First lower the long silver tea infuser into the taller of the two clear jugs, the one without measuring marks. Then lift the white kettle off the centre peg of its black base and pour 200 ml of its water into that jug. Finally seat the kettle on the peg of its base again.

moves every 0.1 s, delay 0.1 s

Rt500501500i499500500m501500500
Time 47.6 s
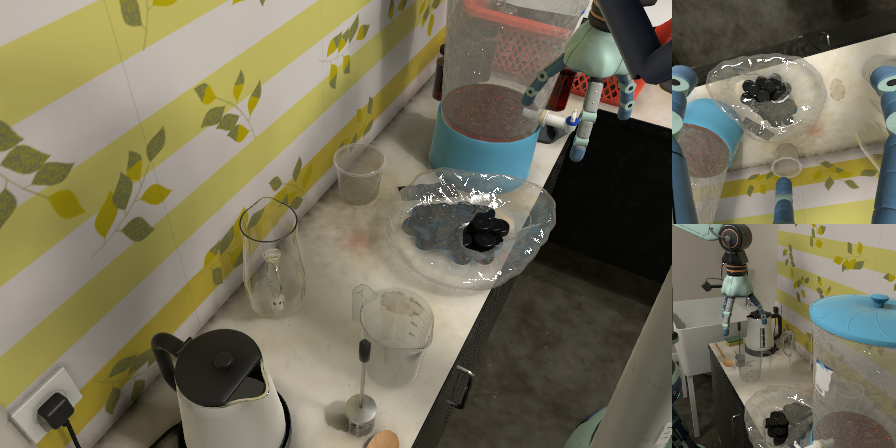C545 R587620427500600499403500475142t500418647i571541647m429541647e608540345

R495502497t500512500i490494500m510494500
R487505492
R476509486t500510499i491495499m509495499
R466513480499500499500t500507499i491495499m509495499
R459515477t500506500i490495500m510495500
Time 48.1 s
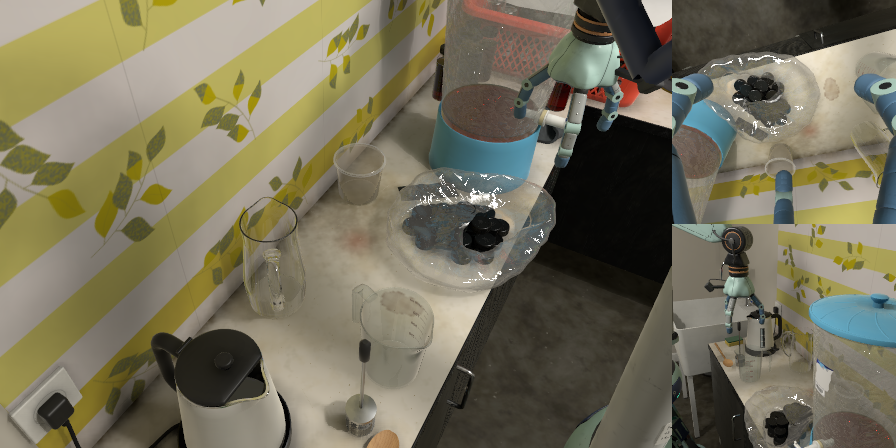C545 R577624421501600499403501475118t500432646i558533647m442533647e608540344

R457516476499500499500t500506500i490494500m510494500
R456517475t500506500i489494500m511494500
R456517474499500500500t500507500i490494500m510494500
R455517473498500500500t500508500i490494500m510494500
R455517474498500500500t500508500i490494500m510494500
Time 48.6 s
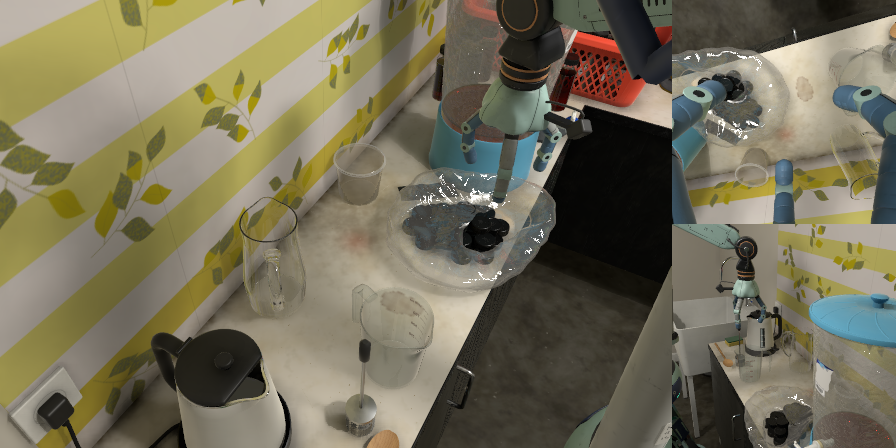C545 R553633407504600498403504475088t500443647i543525647m457525647e604540347

R456516474498500500500t500509500i490494500m510494500
R457516472498500499500t500509500i495497500m505497500
R457516470t500511500i496497500m504497500
R457516469499500500500t500512500i496498500m504498500
R459515467498500500500t500503500i495497499m505497499
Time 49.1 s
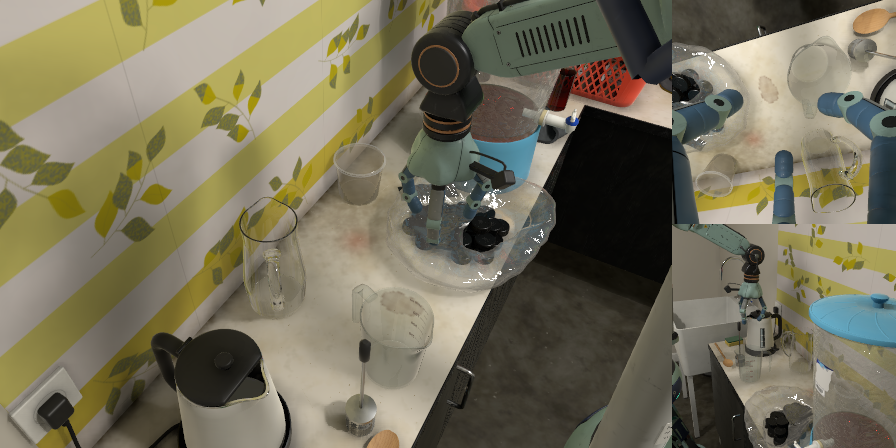C545 R529642392507600496403506475063t500458647i533519647m467519647e593543353

R460514465498500500500t500513497i480489494m520489494
R462513464498500500500t500505499i494497499m506497499
R464512462498500499500t500515497i486492495m514492495
R467511461t500498502i510506503m490506503
R471510461499500500500t500496502
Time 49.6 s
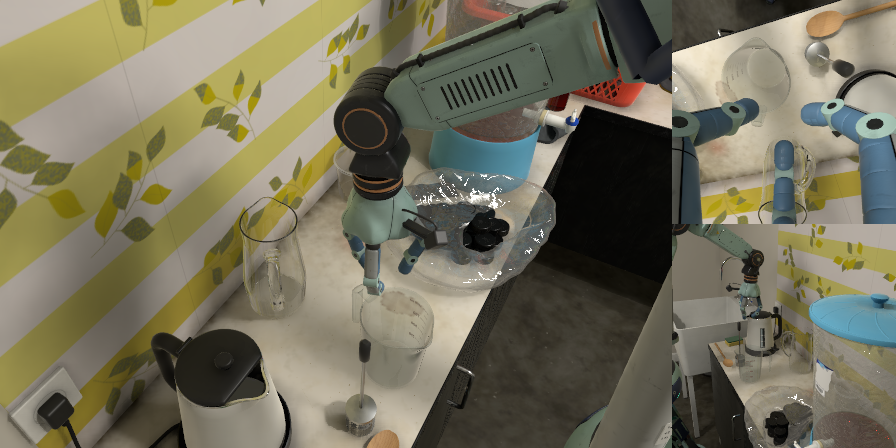C545 R509649372510599494404508475033t500471645i520512643m480512643e578548353

R478507467499501500500
R485505477
R492502488499500500500i502501500m498501500
R497501495
hold
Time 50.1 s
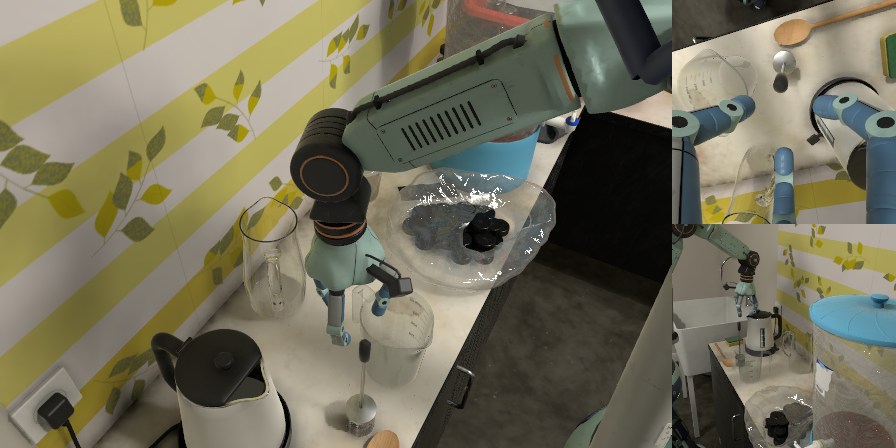C545 R502651361510599493403508475055t500465647i531518647m469518647e572550350

hold
R501501500t500502500i499499500m501499500
R503506499t500506500i496497500m504497500
R506512497
R508516496t500506500i496498500m504498500
R508518495t500506500i496498500m504498500
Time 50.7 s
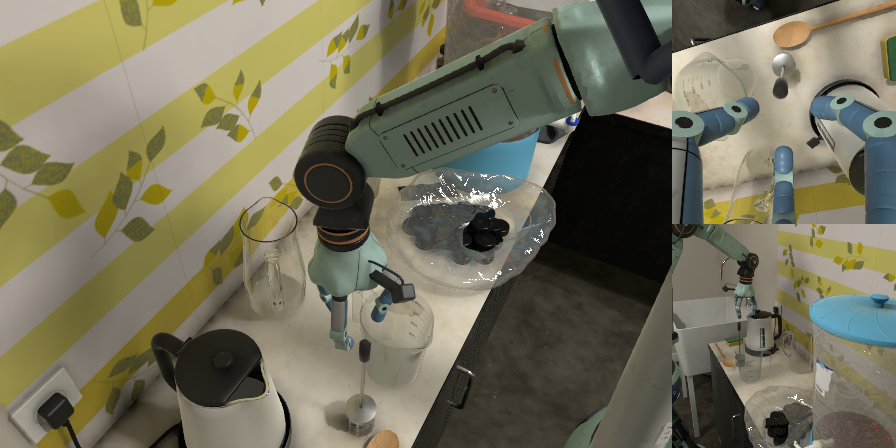C545 R504655360510599493403508475047t500470647i528516646m472516646e572550350

R506518496t500505500i496498500m504498500
R505517497t500506500i496498500m504498500
R503515498t500505500i496498500m504498500
R502513498t500505500i496498500m504498500
R502507499t500505500i496498500m504498500
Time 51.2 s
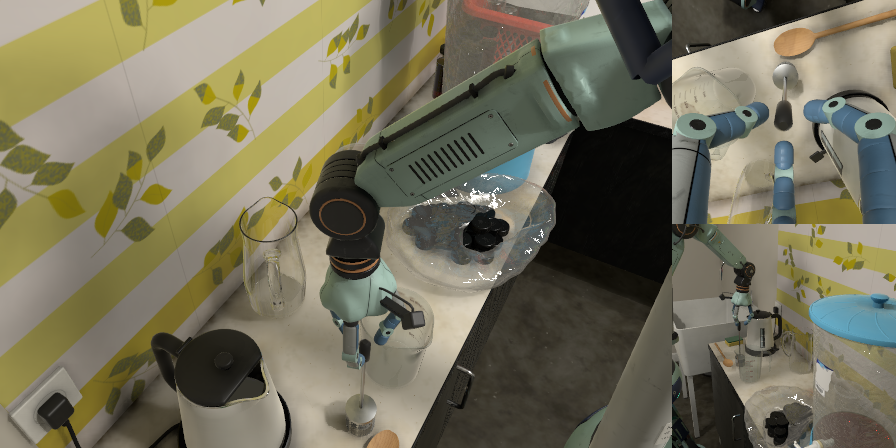C545 R506664358510599493403508475033t500479647i522513646m478513646e570551351

R501502500t500505500i496497500m504497500
Rt500505500i496497500m504497500
Rt500505500i496497500m504497500
Rt500505500i496498500m504498500
Rt500506500i496498500m504498500
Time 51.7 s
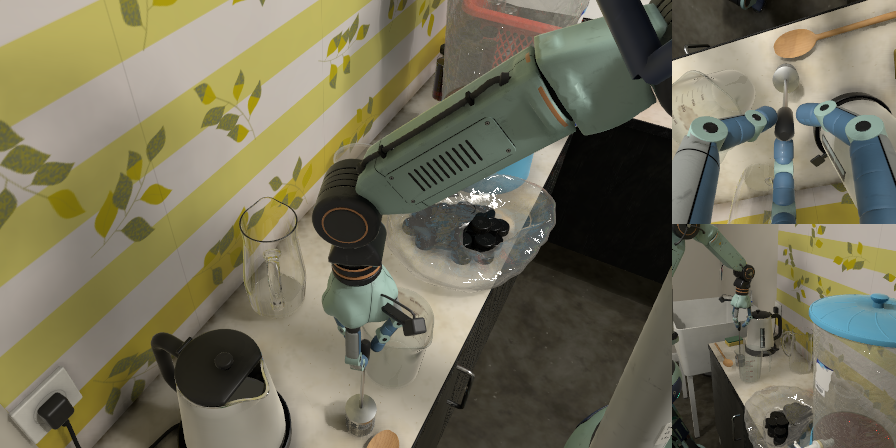C545 R507665358510599493403508475019t500486647i517509647m483509647e570551351

Rt500506500i496498500m504498500
Rt500506500i496498500m504498500
Rt500503498i496498498m504498498
Rt500507495i490494494m510494494
R499499500t500512492i484490490m516491490
